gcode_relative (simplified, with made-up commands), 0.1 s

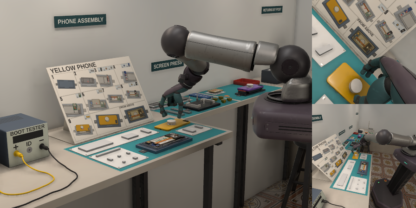R 511 -329 46, -1 0 -100, 98 -21 -1, 50, tips 15 14 124, 24 79 125, 6 80 125, -10 40 66, -21 39 60. Camera 58 1382 525, 28 -93 -24, -96 -29 0

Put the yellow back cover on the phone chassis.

G91 G1 X0.0 Y0.0 Z0.0 A0.0 B0.0 C0.0 S50.4
